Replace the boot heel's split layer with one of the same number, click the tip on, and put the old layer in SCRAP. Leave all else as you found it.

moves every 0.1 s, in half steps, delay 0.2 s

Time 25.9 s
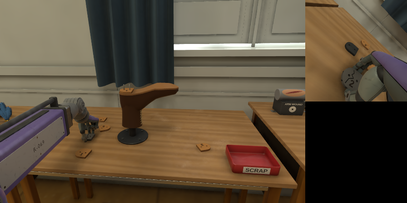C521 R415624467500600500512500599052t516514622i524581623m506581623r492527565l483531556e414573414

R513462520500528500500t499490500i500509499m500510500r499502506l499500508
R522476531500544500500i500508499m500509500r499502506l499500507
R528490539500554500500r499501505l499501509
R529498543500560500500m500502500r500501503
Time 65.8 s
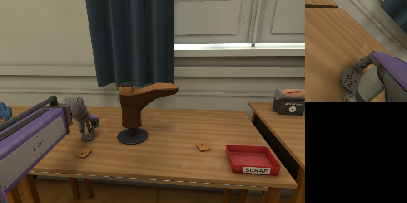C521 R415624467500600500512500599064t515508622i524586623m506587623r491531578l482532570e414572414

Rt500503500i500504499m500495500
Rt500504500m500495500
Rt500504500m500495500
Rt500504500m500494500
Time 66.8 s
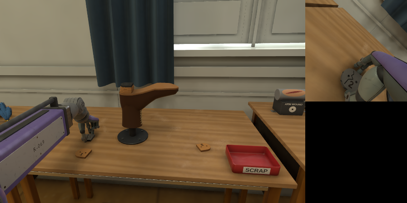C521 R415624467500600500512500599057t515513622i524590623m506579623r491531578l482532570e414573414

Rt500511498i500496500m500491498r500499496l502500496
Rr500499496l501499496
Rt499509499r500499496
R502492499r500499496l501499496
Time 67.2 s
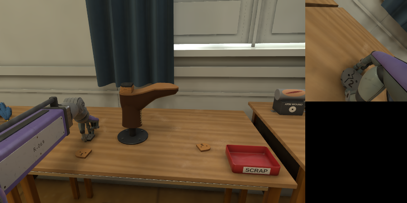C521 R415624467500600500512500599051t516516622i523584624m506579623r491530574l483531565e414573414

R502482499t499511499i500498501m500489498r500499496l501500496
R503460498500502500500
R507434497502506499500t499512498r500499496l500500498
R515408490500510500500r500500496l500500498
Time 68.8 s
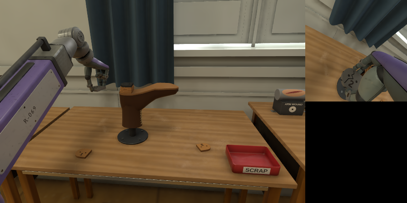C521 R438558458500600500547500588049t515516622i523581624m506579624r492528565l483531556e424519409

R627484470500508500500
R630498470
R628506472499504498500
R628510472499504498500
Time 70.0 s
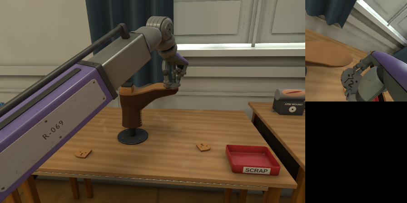C521 R516554440499600500558500581049t515516622i523581624m506579624r492528565l483531556e487514399

R624520470500508500500
R622528469502512499500
R615540467500518497500
R608554465499524498500
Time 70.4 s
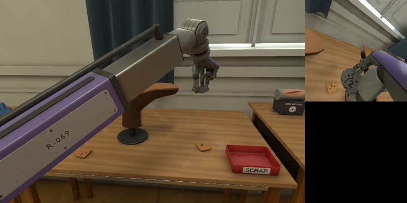C521 R542557435499600500561501579049t515516622i523581624m506579624r492528565l483531556e510516396

R599570464499528498500
R589584464500534497500
R577592464500538497500
R564602464499542498500t498511498m501488497r500501498
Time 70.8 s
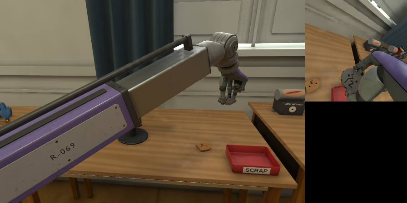C521 R565568428499600500573501569049t515516622i523581624m506579624r492528565l483531556e527525393

R554610465499546498500
R543614468500546497500
R536612471500542497500
R524600478499532498500
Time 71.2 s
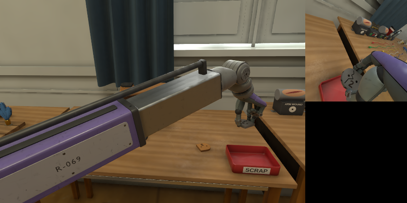C521 R580589420499600500589501545050t514515622i523581624m507579624r492529565l483531556e536543391

R511576488499518498500
R500546497
R497520500t501512498m499489497
hold
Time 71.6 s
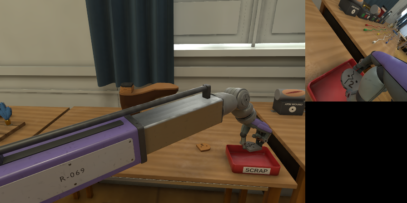C521 R586609415500600500597501524050t514515622i523581624m507579624r492529564l483531556e538560392

R497498500
hold
hold
hold
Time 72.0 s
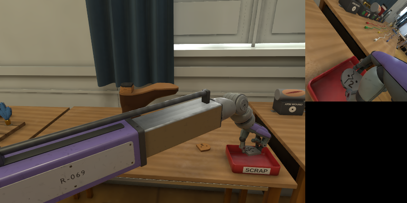C521 R585612415500600500597500524050t515515622i523581624m507579623r492529564l483531556e538563392

R497498500
R496498501
hold
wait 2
R499514498500502500500
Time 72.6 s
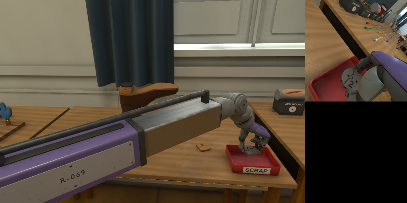C521 R585612416500600500597500524050t515515622i523581624m507579623r492529564l483531556e537563393

R499530498
R499540498
R498540497
R498536497
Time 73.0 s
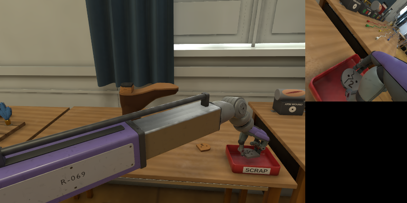C521 R585617416500600500597500523050t515515622i523581624m507579623r492529564l483531556e537565393

R499526498
R500512500
hold
hold
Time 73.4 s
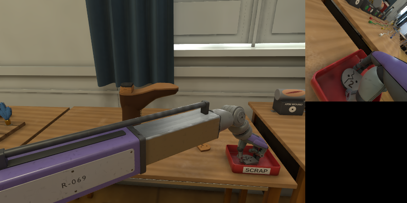C521 R585623415500600500597500523050t515515622i523581624m507579623r492529564l483531556e537572392

R499500498t500506499m500494499r500500499
R499502498t500499500m500499500r500499500l501500500
R499500498i500501500m500501500r499500500l499500500
R499496498t500499500r500500499l499500500
R500480500t500499500i500502500m500501500r500501500l500500501
R500458500t500499500i500502500m500501500l501500500
R497430500t500494500i500506500m500505500r500500501l501500501
R497406500t500493500i500508499m500508500r500500505l500499505
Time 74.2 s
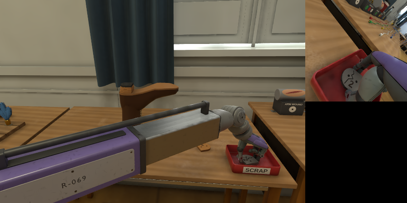C521 R585622415500600499597500523053t515513622i523582624m507580623r492529564l482531556e537571392

R499396498i500508499r500499506l500501509
R500396500r499502509l500500507
R499412498l500502509
R497432500r499502505
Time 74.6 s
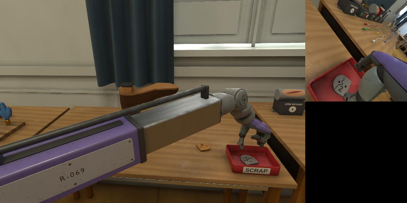C521 R585605415500600500597500523066t515507622i523590623m507587623r492529569l483530560e537557392

R499462498i500499500r500501503
R500484500r500501502
Ri500498500l500501502
Ri500498500
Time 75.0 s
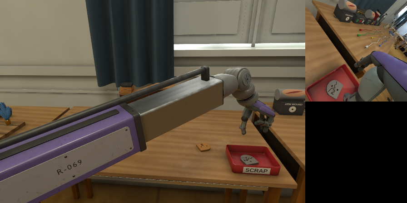C521 R585591415500600500597500523069t515506622i523592622m507588623r491531577l482532568e537545392

hold
Rl500500501
hold
hold
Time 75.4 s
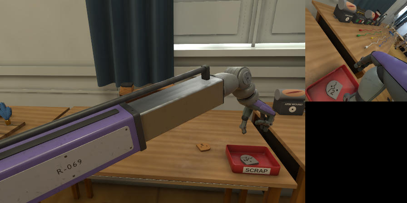C521 R585591415500600500597500523068t515506622i523589622m507588623r491532578l482532570e537544393

hold
hold
hold
hold
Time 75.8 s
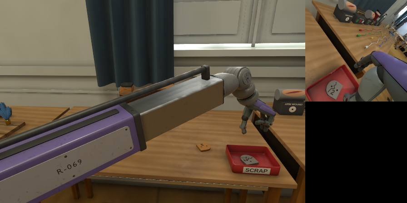C521 R585591415500600500597500523067t515506622i523589622m507588623r491532578l482532570e537544393

done
